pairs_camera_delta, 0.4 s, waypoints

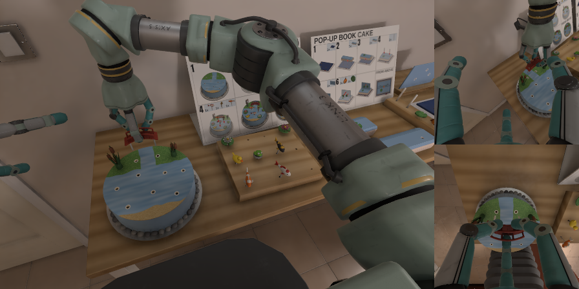R -199 -37 540, 0 69 72, 98 15 -14, 24, tips 0 -16 146, 15 9 146, -23 13 147. L -335 -29 364, 19 -30 93, 96 -15 -24, 142, tips 0 82 147, 71 -41 147, -71 -41 147. Base. Head -19 46. Camera 551, 0 -69 -72

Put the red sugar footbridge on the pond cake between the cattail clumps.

R: position x=-4 y=+19 z=+18 rotation rx=+0.0 ry=-0.4 rz=+0.1 grip=-15 thumb thumb_x=+0 thumb_y=+3 thumb_z=-1 index index_x=-5 index_y=+1 index_z=-2 middle middle_x=+10 middle_y=-5 middle_z=-4 | L: position x=+1 y=+0 z=+0 rotation rx=+0.0 ry=+0.0 rz=+0.1 | base forward=+0 left=+0 turn_left=+0.0
